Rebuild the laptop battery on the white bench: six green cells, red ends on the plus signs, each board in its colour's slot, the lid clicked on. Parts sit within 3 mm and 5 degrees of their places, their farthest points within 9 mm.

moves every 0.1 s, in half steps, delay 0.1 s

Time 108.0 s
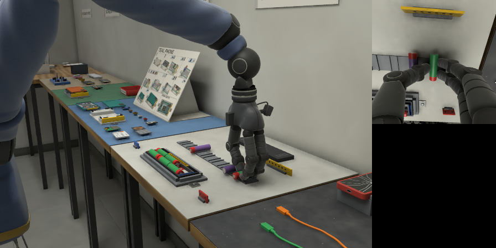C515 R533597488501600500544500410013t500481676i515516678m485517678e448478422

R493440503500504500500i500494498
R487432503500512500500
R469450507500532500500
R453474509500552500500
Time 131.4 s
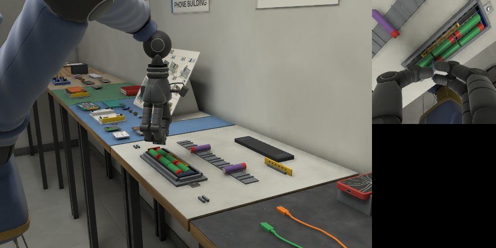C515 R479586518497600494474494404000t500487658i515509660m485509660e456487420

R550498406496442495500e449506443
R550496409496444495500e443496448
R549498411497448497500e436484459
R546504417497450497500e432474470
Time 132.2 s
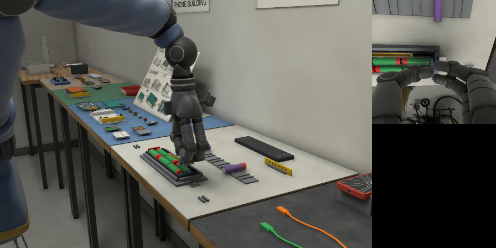C515 R498590485502600494542494409000t500487658i515509660m485509660e434484403

Re493496501
hold
hold
hold
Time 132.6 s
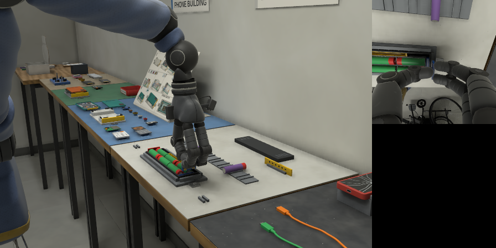C515 R499591484503600494544493411000t500487658i515509660m485509660e431481404

hold
hold
R498498501
Rm500496498
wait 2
R495496507e498492504
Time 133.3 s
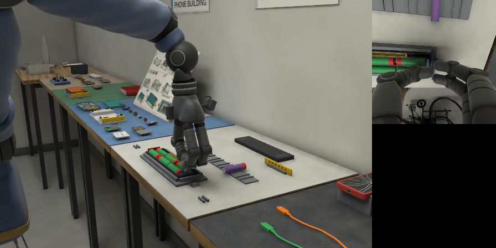C515 R499592484503600493544493411000t500487658i515509660m485508660e431481404

R490498510e493482513
R487502513e493478516
R490508513499498498500e496484514
R493512508e502496506
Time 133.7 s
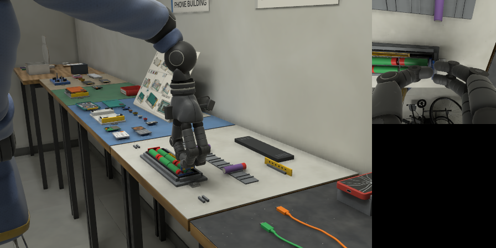C515 R498592486503600493544493411000t500487658i515509660m485508660e430477407

R495516504
R497512500
R497508500
hold
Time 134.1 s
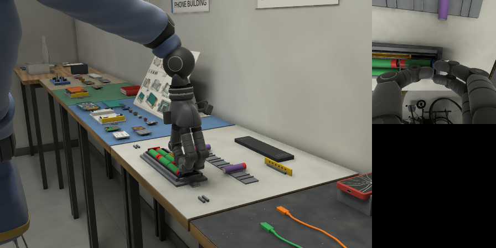C515 R497595486504600493545492411000t500487658i515509660m485508660e431477408

R498502501
hold
hold
Rt500503499m500497498
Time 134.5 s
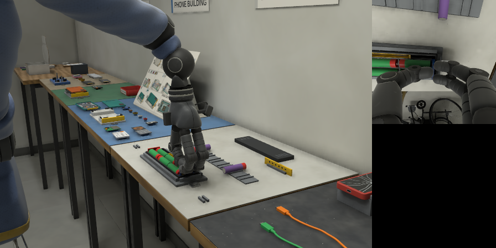C515 R497596486504600493545492411000t500487658i515509659m485508660e431477408

R498502501t500501500i500499500m500499500
Rt500499500i500501500m500501500
R498498501t500498500i500502500m500502500
R497490503t500496500i500503500m500503500
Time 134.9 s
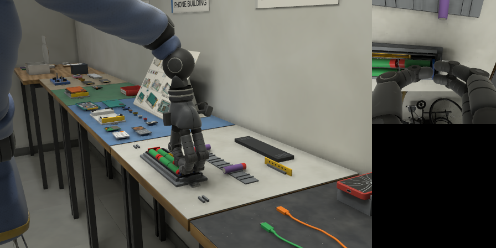C515 R497596486504600493545492411000t500487658i515510659m485510660e431477408

R495480504503500500500t500495500i500504500m500504500
R488478514507500502500t500495500i500507500m500507500
R483482524511500507500t500497501
R486496521509500505500i500504501
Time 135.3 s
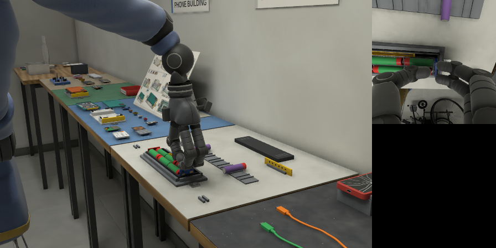C515 R496593489503600496545495411011t500481658i515515659m485515660e430477407

R492506512m500502500
R495514504503500500500
R497514500
R499518498
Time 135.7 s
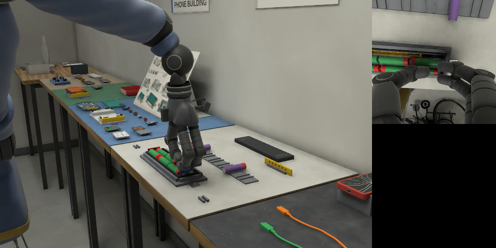C515 R495594491501600500545499411013t500480659i515515657m485517660e431480404

R499518498i500504504
R498516501i500506506m500502501
R498516501500500503500i500507508
Ri500508509m500503502
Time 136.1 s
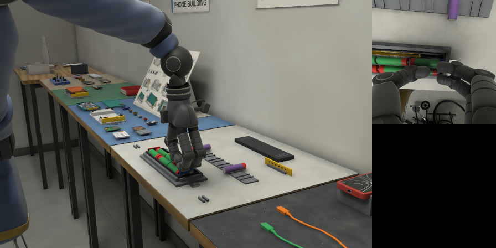C515 R495595491502600500545499411013t500480659i515514655m485517659e431480404

Ri500509510
Ri500510511
R498518501i500511511m500503502
R498524501i500511512m500503502
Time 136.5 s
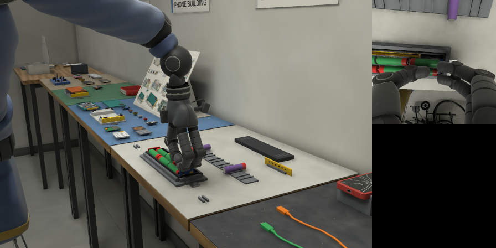C515 R495595491502600500544499410013t500480659i515515656m485517659e431480404

R498526501i500512512
R498530501i500513513
Ri500514514m500503503
Ri500515515
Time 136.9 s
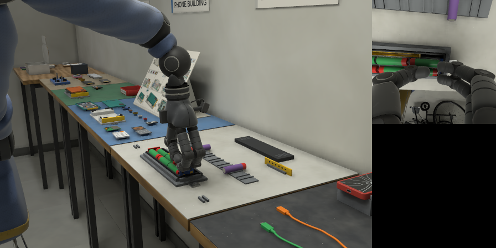C515 R495595491504600499544498410013t500480659i515515656m485517659e431480404

Ri500516515
hold
Ri500517515
R500534500m500503502
R500538500
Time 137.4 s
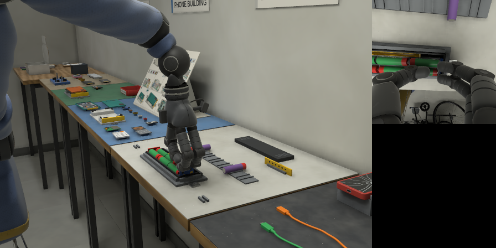C515 R495595491504600499544498410013t500480659i515515656m485518660e431480404

R500542503i500518515m500504502
R500544503
Ri500519515
hold
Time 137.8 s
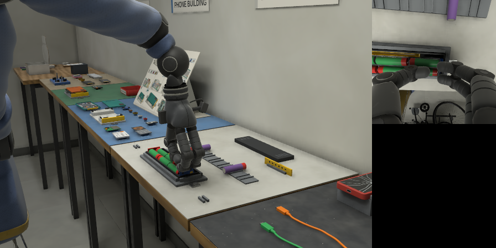C515 R495595490505600499544497410014t500480659i515515655m485518660e431481404

hold
Ri500519516
R503538503
R503534503m500503501
R503524503i500520516
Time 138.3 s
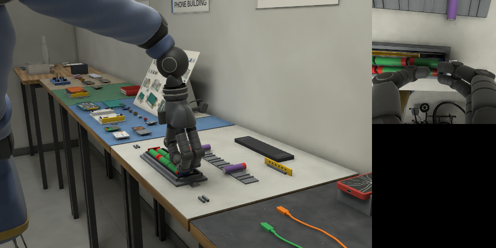C515 R494595490505600499544497410014t500480659i515515655m485519660e431481403

R503510503m500502501
R501498502m500499500
R501488502m500498499
R503484497499500506500
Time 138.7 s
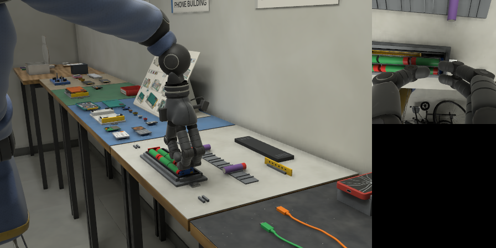C515 R495593491503600500545498410017t500480659i515519662m485520661e430480404

R505486491494500502500m500498499
R507492484492500499500i500510504
R506494482492500496500i500493495
R504496486493500498500i500487492
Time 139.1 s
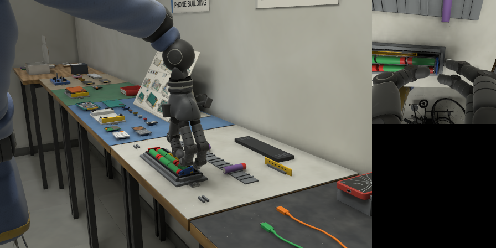C515 R497591488503600496545495411023t500480659i515533670m485518660e429477407

R499496493496500498500i500487491
R499498498
hold
hold
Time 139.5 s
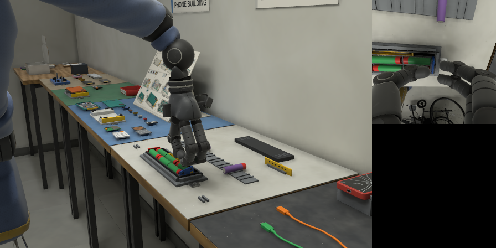C515 R497591487504600493544492411016t500481659i515519661m485518660e428475408

hold
hold
R496500501
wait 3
R498498507500500503500
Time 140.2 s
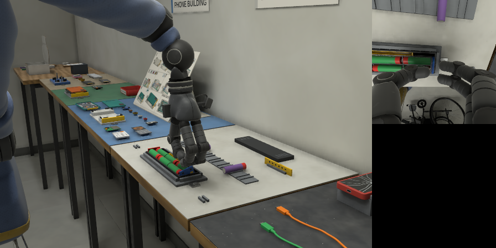C515 R497591487504600493544492411015t500481659i515519660m485518660e428475408

R498498514502500506500
R500500523503500510500
R502500524504500512500
R499504521505500509500
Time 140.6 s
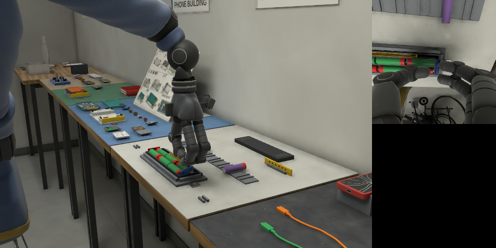C515 R497591490497600495545497411015t500481659i515519660m485518660e432475412

R498510514503500507500
R498512507
R498510504
hold
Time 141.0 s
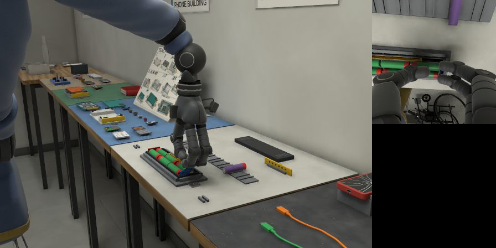C515 R497594492493600496545500411015t500481659i515519660m485518660e435476412

hold
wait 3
R497498500
R494498499
R493498498
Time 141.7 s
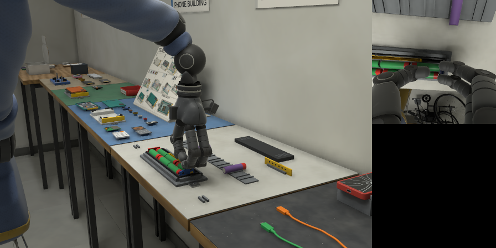C515 R497594492494600497545500411015t500481659i515519660m485518660e435476412

R493496498
hold
R494498499i500499500
R493498498
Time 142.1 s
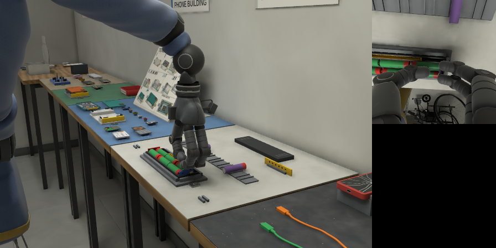C515 R497594492494600497545500411015t500481659i515519660m485518660e435476411

R493498498i500499500
hold
hold
R498496501
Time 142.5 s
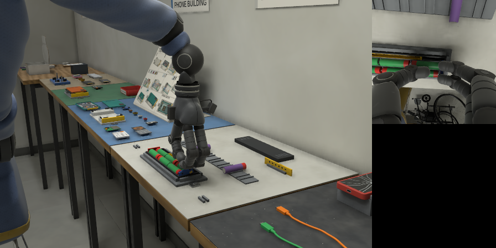C515 R496594492494600497545500411015t500481659i515518660m485518660e434476411

R500494503
R500492503
R497492500i500501500
hold
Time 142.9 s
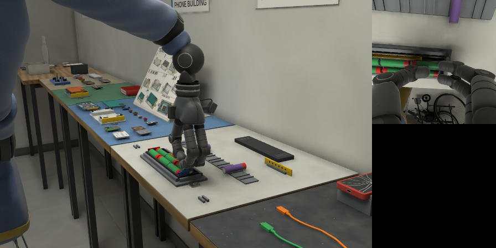C515 R496593492494600496545500411015t500481659i515518660m485518660e434476412

R494498499
R496502501
R496502501
R496502501
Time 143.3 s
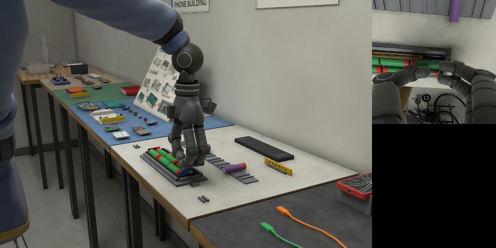C515 R496593492494600497545500411015t500481659i515518660m485518660e434476411

R494504499
R494504499
R493504498i500500501
R493504498
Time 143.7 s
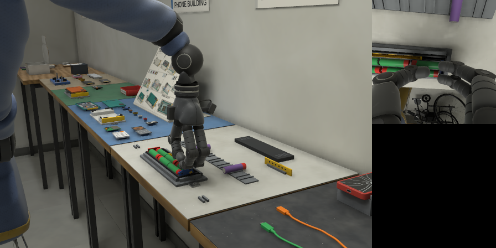C515 R496594492494600496545500411015t500481659i515518659m485518660e434476411

Ri500501502
hold
Ri500502503
R494500499
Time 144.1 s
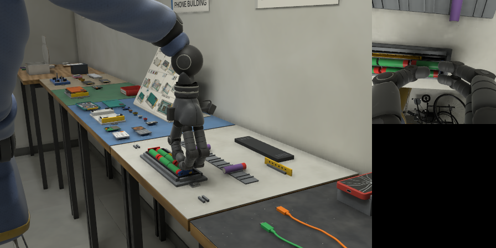C515 R496595492494600496545499411015t500481659i515517659m485518660e434476411

R494494499502500499500
R494488499i500502503
R492486496505500493500i500502502
R488486494506500488500
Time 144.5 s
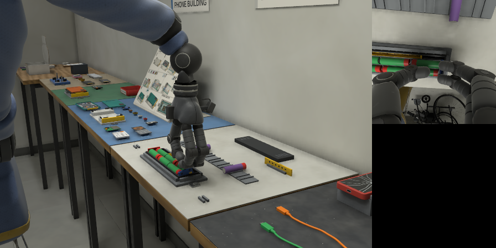C515 R496593491495600497545500411015t500481659i515519661m485518660e433476410

hold
R493494498
hold
Ri500501500
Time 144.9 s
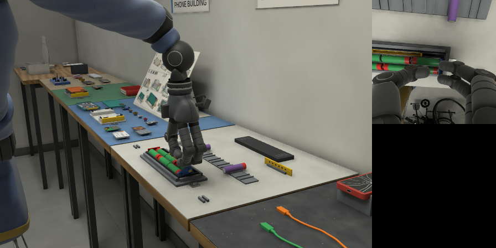C515 R495592491500600499545499411015t500481659i515519661m485518660e430478405

Ri500500499
hold
hold
hold
R497492503
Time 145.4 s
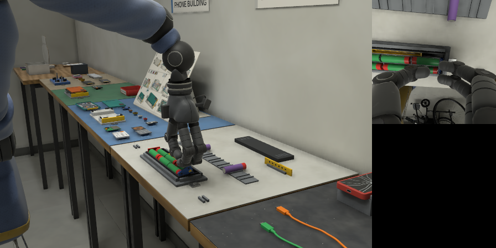C515 R495592491500600499545500411015t500481659i515518660m485518660e430478405

R498486501502500499500
R501486502502500496500
R504488505504500492500
R513492510507500487500
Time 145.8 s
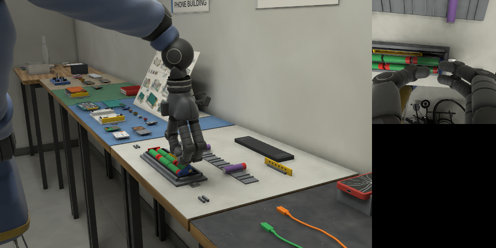C515 R495590491502600500545500411015t500481659i515519660m485518660e429478404

R520494512511500478500i500499500
R521494514512500477500
R520494515512500477500
R514498512507502484500
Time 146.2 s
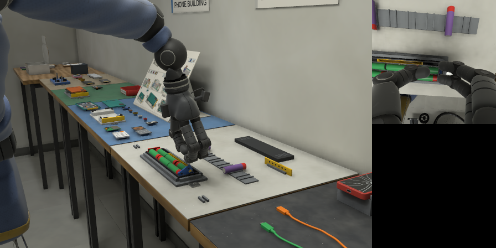C515 R500589494516598508545500411015t500481659i515518660m485518660e426484398

R507500505505502491500
R500502503502500496500
R497504500
hold
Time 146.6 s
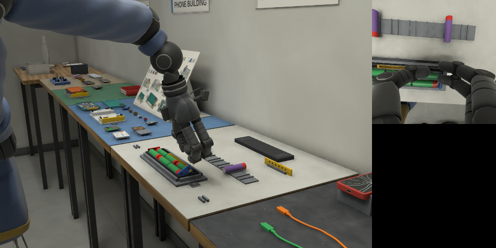C515 R502590495521597511545500411015t500481659i515518660m485518660e426488394

hold
hold
hold
hold
R498496501
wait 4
R496502501
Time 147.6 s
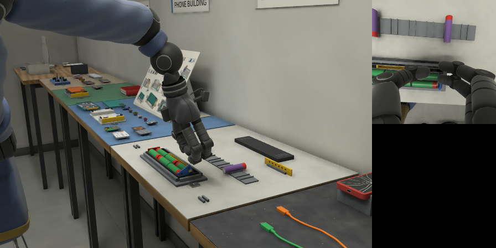C515 R502590495522597511545500411015t500481659i515518660m485518660e426488394

R496504501
R497506500
R498504501
R498504501
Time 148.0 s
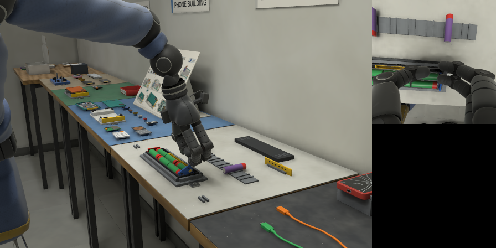C515 R502592495522597511545500411015t500481659i515518660m485518660e427489394

R498504501m500501501
R498504501
R498506501
R500506500m500502502
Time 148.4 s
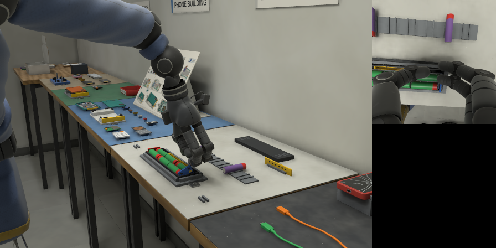C515 R502593495521597510545500411014t500481659i515518660m485517659e427489394

R500508500
R498508501m500503503
R498506501
R497504500
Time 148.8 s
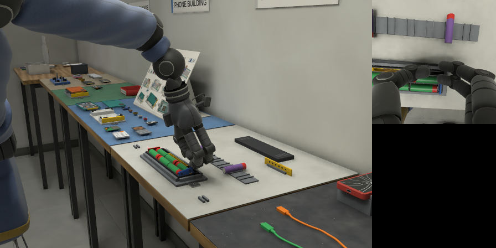C515 R503594495521597510545500411015t500481659i515518660m485517660e429489395

hold
hold
Rm500502501
R497492500
R498484501
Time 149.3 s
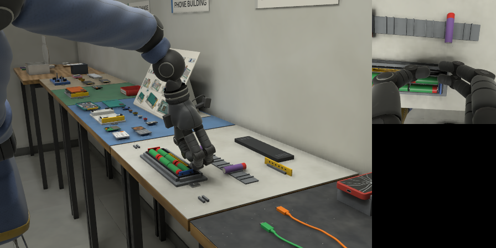C515 R503595495521597511545500411015t500481659i515518660m485518661e429490394

R496480501498500501500m500501500
R492482499498500504500m500499499
R483490495496500511500
R474498487489500519500m500498499
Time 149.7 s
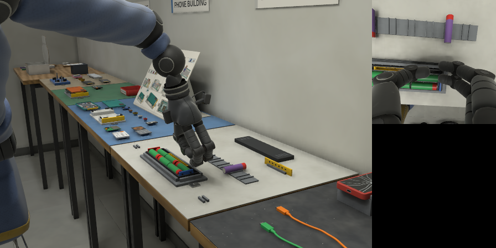C515 R502592495519598510545500411016t500481659i515518660m485520661e428487396

R469500484488500523500
R469500487488500523500
R474502487489500519500
R484506493494500512500
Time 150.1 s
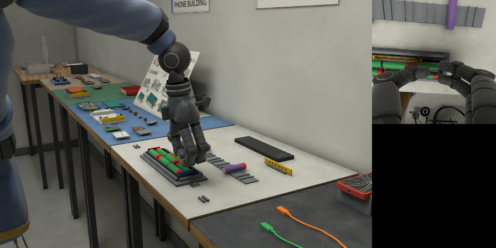C515 R497592492506600503545500411015t500481659i515518660m485518660e429481402

R493510498
R499514498
R499516498
R497512500
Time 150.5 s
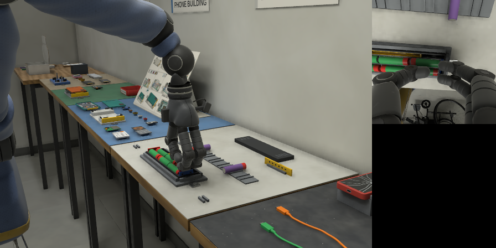C515 R495595491500600500545500411015t500481659i515518660m485518660e431480404

R496508501
Rm500501501
Ri500501501
Ri500502501
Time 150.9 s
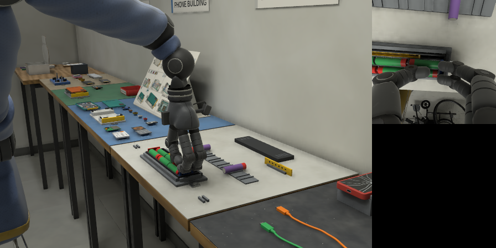C515 R495596490501600500545500411014t500481658i515517659m485517659e432481404

hold
R498496501m500502502
R500480500500502500500i500502502
R513466503500512500500m500502502
R530460509500526500500i500499500m500500501
